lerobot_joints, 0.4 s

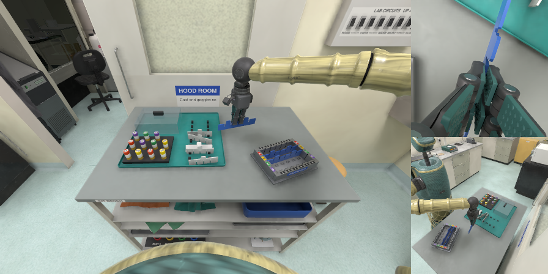R joints 115 27 70 98 109 80 -49, 746 -20 125, 3 -3 -100, 91 41 2, 2. Torso joints 557. Head 11 42. Camera 133 15 553, 73 14 -66, 19 -98 0
{"j1.pos": 115.0, "j2.pos": 27.2, "j3.pos": 69.5, "j4.pos": 98.4, "j5.pos": 108.6, "j6.pos": 79.8, "j7.pos": -48.7, "grip.pos": 2, "t1.pos": 556.9, "pan.pos": 10.7, "tilt.pos": 41.6}

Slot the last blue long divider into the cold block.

{"j1.pos": 118.5, "j2.pos": 37.4, "j3.pos": 67.7, "j4.pos": 108.5, "j5.pos": 107.3, "j6.pos": 81.4, "j7.pos": -51.3, "grip.pos": 0, "t1.pos": 556.9, "pan.pos": 10.8, "tilt.pos": 41.6}
